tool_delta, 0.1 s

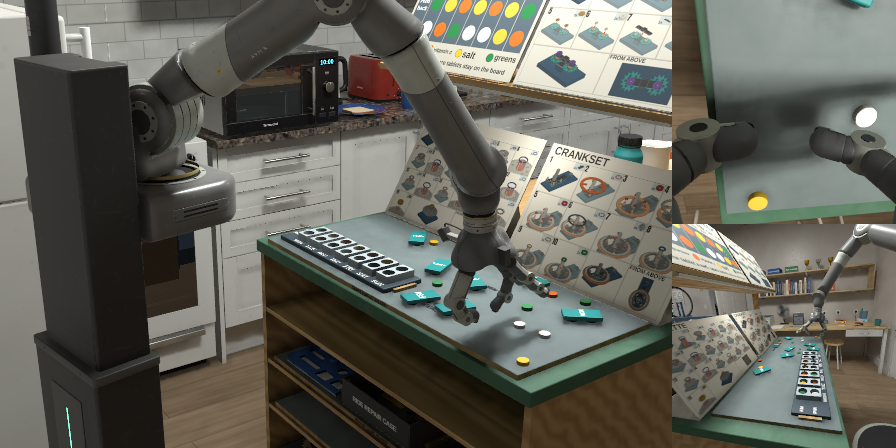R 272 643 1398, 11 99 8, 81 -14 57, 35, tips 0 -30 158, 30 124 157, 0 28 160, -30 122 159. Base. Camera 702, 0 32 95, 100 0 0

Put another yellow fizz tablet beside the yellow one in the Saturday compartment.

R437491502499500500501t500499500i500500500m500500500r500503497 B500500500
